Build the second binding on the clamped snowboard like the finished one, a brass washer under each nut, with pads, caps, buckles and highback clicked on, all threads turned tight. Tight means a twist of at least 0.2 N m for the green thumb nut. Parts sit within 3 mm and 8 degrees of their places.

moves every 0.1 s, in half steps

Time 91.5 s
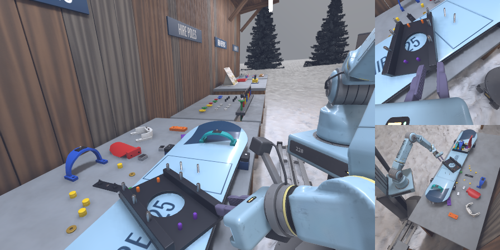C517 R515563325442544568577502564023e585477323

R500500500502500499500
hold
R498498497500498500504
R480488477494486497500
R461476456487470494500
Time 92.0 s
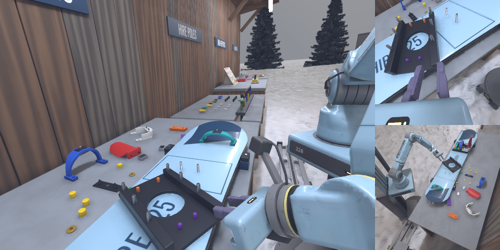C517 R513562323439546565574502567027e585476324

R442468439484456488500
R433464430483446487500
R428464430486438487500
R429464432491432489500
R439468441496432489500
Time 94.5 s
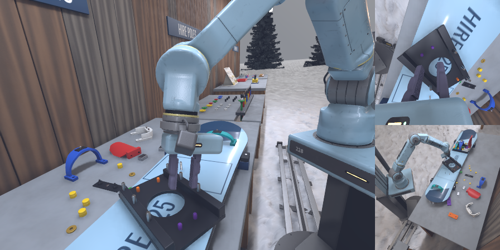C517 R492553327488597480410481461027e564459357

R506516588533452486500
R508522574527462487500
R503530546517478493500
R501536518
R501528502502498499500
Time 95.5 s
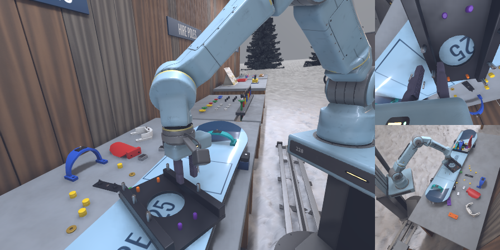C517 R493564344501600500423500436027e558463359

R502544508
R505530504502500499500
R502516503
R500506500
hold
R500500500500500500482
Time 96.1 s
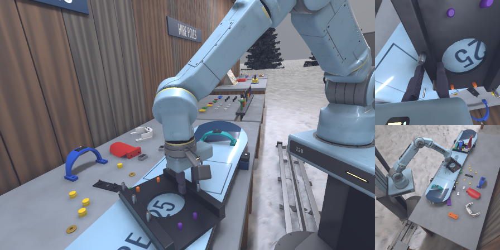C517 R494569344501600501423501437027e556467357

hold
hold
hold
hold
hold
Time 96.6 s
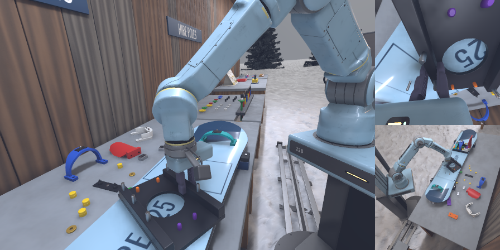C517 R494569344501600501423501437017e556467357

hold
hold
R499482503500486500500
R500466504500468500500
R498464505498454501500
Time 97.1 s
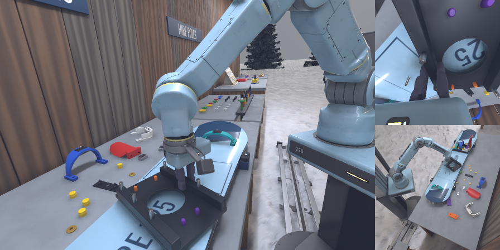C517 R494566345501600501431502428017e557465359

R498476505498446501500
R496482509498438501500
R499486510498434501500
R499488510499434503500
R498490508499434503500
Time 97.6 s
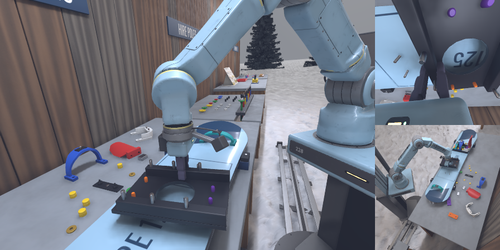C517 R493562347501600501482501402017e556461367

R498490508498434501500
R499492510498434501500
R499494510498434501500
R499492510500434500500
R499492510500434500500
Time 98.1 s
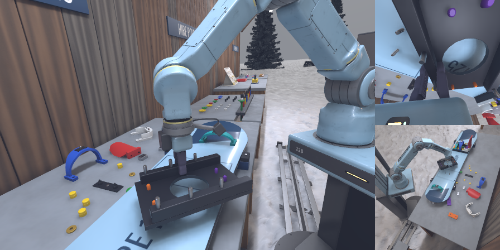C517 R492560350500600501544501410017e553459375

R498492508498434501500
R499494510497434499500
R499494510499434498500
R498494508500434500500
R498494508498434501500
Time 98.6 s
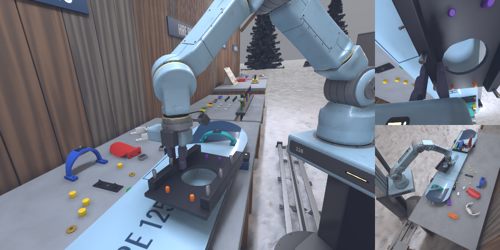C517 R492559353500600500589500454017e551459383

R499494510498434501500
R499492510500434500500
R498492508500432500500
R499494510500434500500
R499494510500432500500
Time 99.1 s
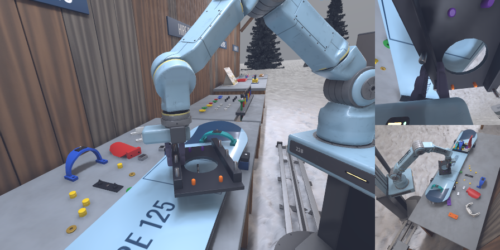C517 R491557355500600500599500517017e550459391

R500494509500434500500
R499496510500434500500
R499496510499434498500
R498498508501438497500
R498500508502440499500
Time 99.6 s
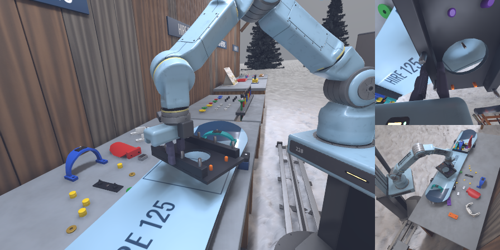C517 R491557358501600500570500571017e548460397

R499502507501446502500
R499506507500454500500
R500524504502470499500
R499542503502484499500
R502548499
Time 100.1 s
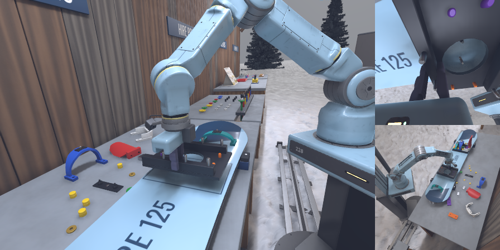C517 R490562359501600500540500592017e545464400

R501542502500498500500
R501524502
hold
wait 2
R500498500
hold
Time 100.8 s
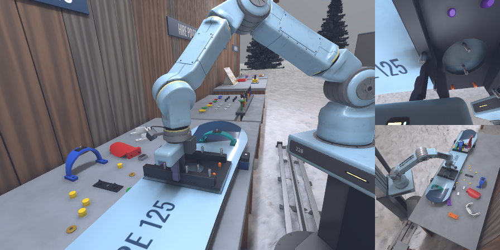C517 R491568360500600500539500592017e543467400

R502498503503498498500
R502500503
R501504502
R501508502
R500508500
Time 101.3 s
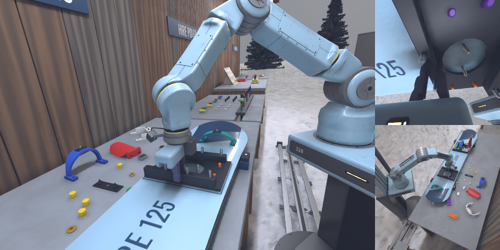C517 R491570360501600501539499592017e542467400

R500506500
hold
hold
R500504500500498500510
R500504500500498500506
hold
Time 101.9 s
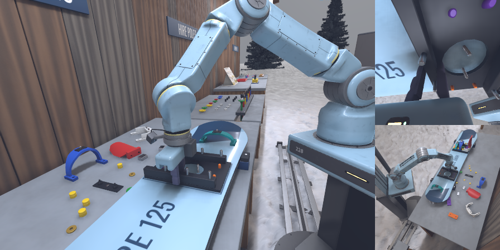C517 R491570360501600501538499593023e542468400

hold
R500494500
R501484502
R501474502
R501468502
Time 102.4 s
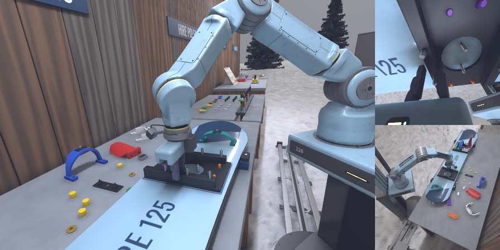C517 R491566360501600501538499593023e543466400

R498474501
R498486501
R500498500
hold
hold
hold
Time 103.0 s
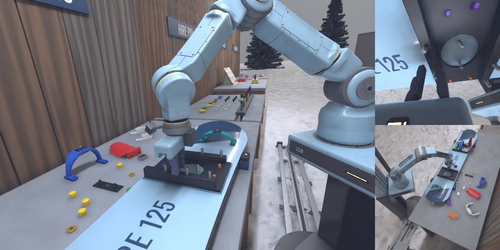C517 R491564360501600501538499593023e544465401

R502472508498510501500
R507448517497520502500
R514448533494538501500
R517470546490554499500
R519486554486562496500
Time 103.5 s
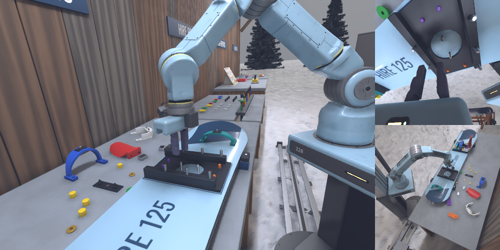C517 R494554368500600495566504575023e551456406

R522496554486564496500
R522500554485564495500
R522500554486564492500
R522500554486564492500
R521502553486564492500
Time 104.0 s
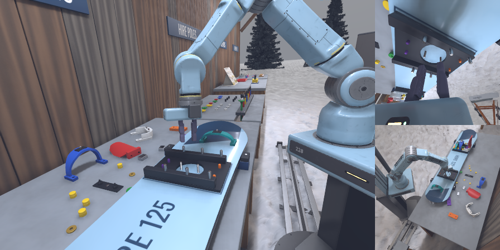C517 R500554383498598482597506523023e558450416

R520502555486564487500
R520500555485564486500
R522500554485564486500
R522500554487560485500
R522502554485560481500
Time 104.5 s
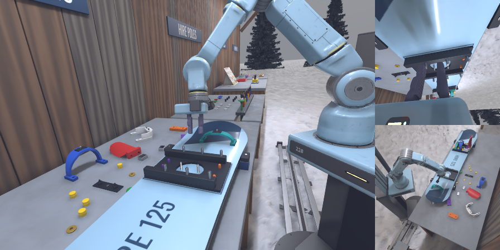C517 R505554398497595470593491464023e564447426

R521502553485560481500
R521500553484560479500
R521500553484558477500
R520500555484558477500
R520500555483558475500
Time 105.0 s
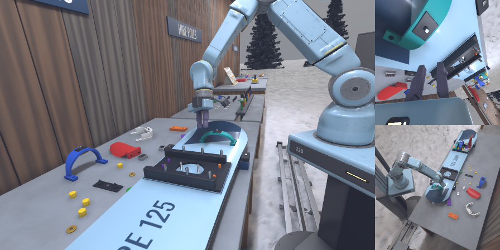C517 R511554413496591458555467423023e569447436

R522500554485558474500
R521502553484558472500
R521500553483556470500
R520500555482556469500
R522500554482554469500
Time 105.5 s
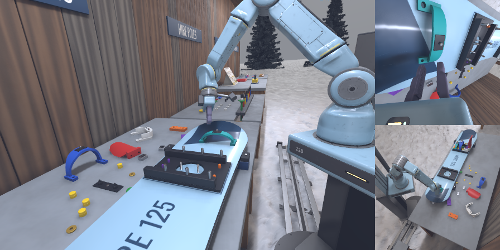C517 R517554428494584447497446416023e572448443

R521500553483552466500
R522500554482552464500
R522502554482552464500
R522500554482550464500
R520500555482550460500
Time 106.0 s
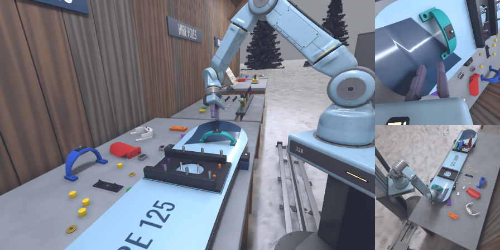C517 R523554443493577436442445440023e573451449

R519500554482550460500
R520500555481548458500
R523500556481546458500
R522502554481546455500
R522506554481546455500
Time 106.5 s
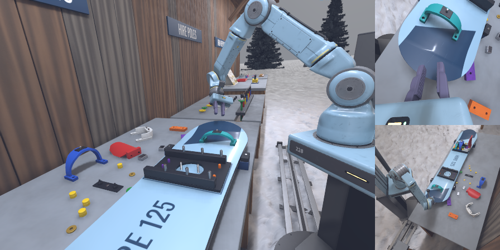C517 R528554458492568427406471484023e572456456

R519514554481542455500
R516530548483536462500
R514544536487528468500
R511554524491518480500
R504552511497508490500
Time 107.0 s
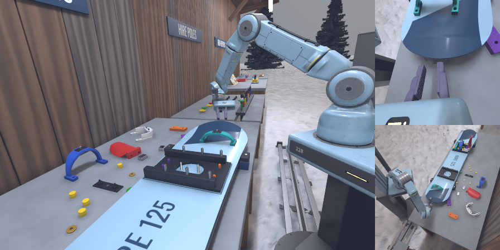C517 R532564468491561421401500511023e568468464

R500532504
R500512500500500500500
hold
hold
R497512486
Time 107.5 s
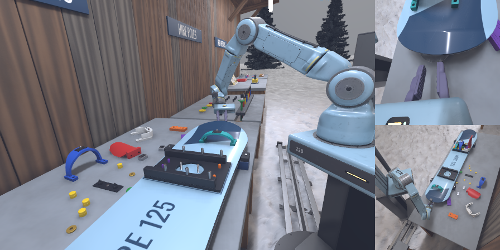C517 R532567468491561422401500512023e566471466

R493524472
R494528465
R495528464
R495528464
R495526466
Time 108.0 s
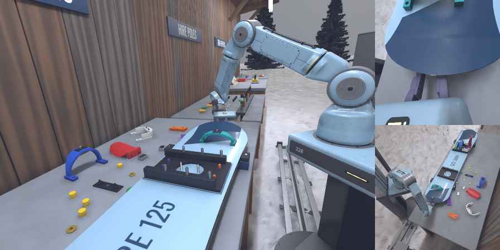C517 R531575458491561421401500512023e562474464

R499522473
R503516480
R503508489
hold
hold
R500502500502498499483
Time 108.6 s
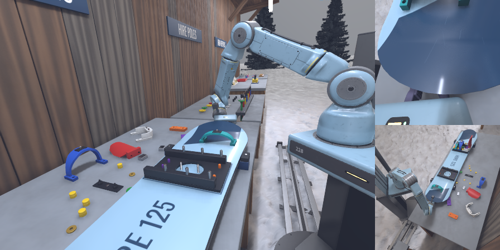C517 R531578455491561421401500512023e560475462

hold
R500502500500500500500
hold
hold
hold
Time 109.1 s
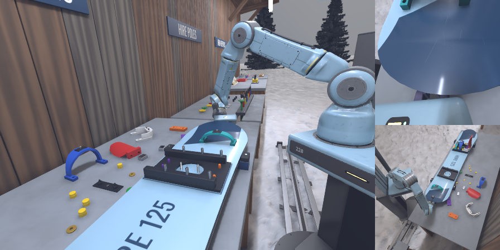C517 R531578455491561422401500511011e560475462

hold
hold
R505498513
R514496529
R520494544
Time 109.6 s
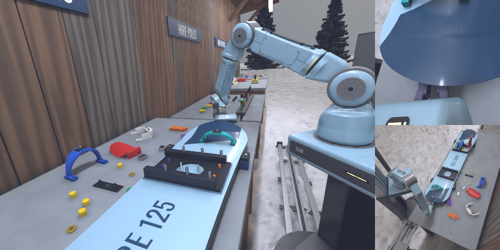C517 R532578457491562422401500511011e561475464

R520496551
R522498554
R523498556
R522498554
R521498553
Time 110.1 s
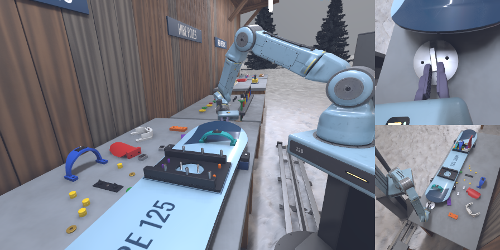C517 R538577472491562422401500511011e567478471

R519486546500502500500
R517474541501508502500
R517472555501528502500
R516480565500546500500
R512502549497538499500
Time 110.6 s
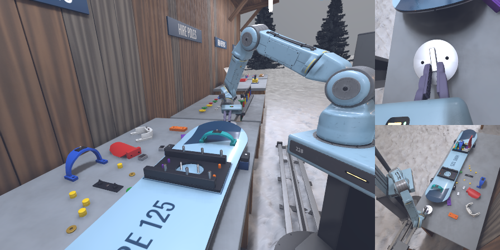C517 R543572487476562425405500531011e575476476

R506524522498518501500
R499532507500508500500
R501526502
R500514500
hold
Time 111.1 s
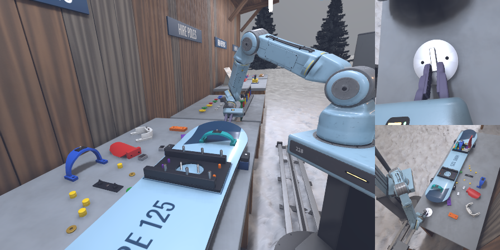C517 R544578490469562427408500539011e575480480

hold
R500502500500498500510
R500502500500498500507
R500502500500500500500
hold
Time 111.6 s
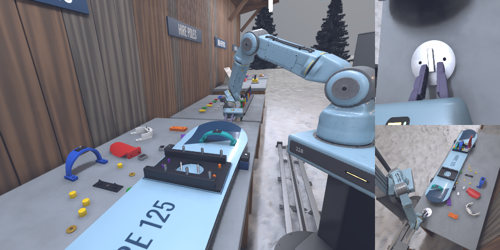C517 R544578490470561427408500539018e575481480

hold
R499498503
R498492508
R501488513
R503486514
R503492510
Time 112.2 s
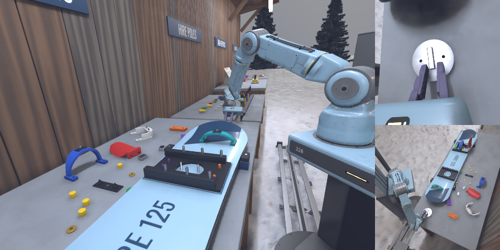C517 R544576492470562427408500539018e576480480

hold
R500500500
hold
R500498500502500499504
R498488497515500494500
R497478490530500488500
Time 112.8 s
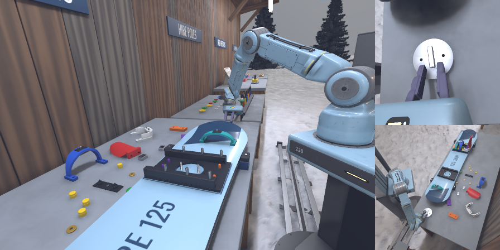C517 R544574492471565430408500539022e575478478

R494478485545500481500
R495486487553502477500
R495488487560502475500
R495490487556500477500
R494502490545500481500
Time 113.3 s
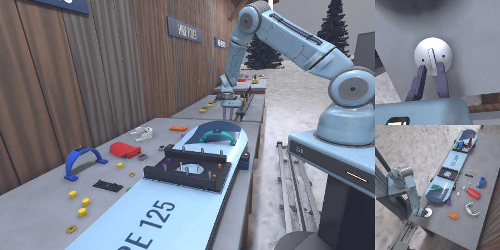C517 R542570489487594470408499539022e565460452

R497514495531500485500
R499512498516500491500
R499504498505500497500
hold
hold
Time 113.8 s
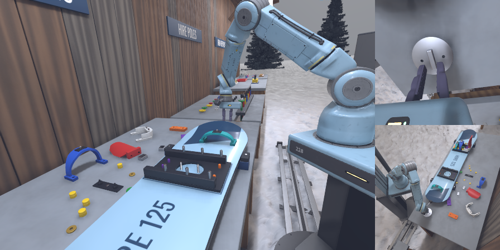C517 R542572488493598484408500539022e560459444

hold
hold
R500502500
hold
R502502499
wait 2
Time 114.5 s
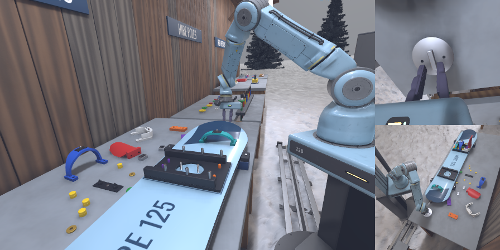C517 R542572488493598484408500539022e560459445

hold
R503516498
R504532495
R504534495
R504522495
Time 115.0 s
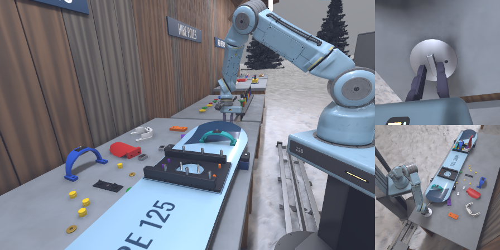C517 R543578487493598484408500539022e559462447

R504510495
R502504499
hold
R500500500500500500484
hold
hold
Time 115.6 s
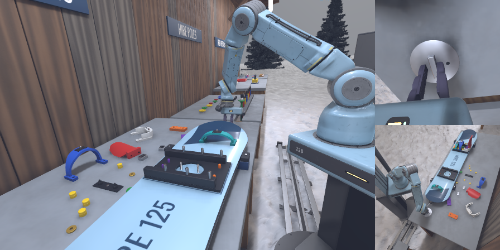C517 R543579486493598484408500539016e559463447

hold
hold
hold
hold
hold
